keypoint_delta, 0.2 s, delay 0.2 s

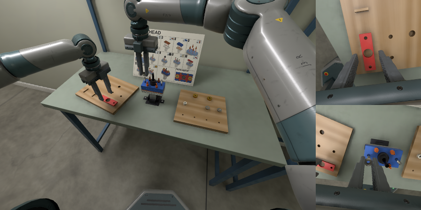R -67 367 525, 0 100 -1, 96 0 -26, 17. L -278 477 483, 0 100 0, 49 0 87, 52. Base. Head 2 49. Camera 1400, 0 76 65, 100 0 0

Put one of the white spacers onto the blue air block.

R502504500515500495483500503 L500500500 B500500500
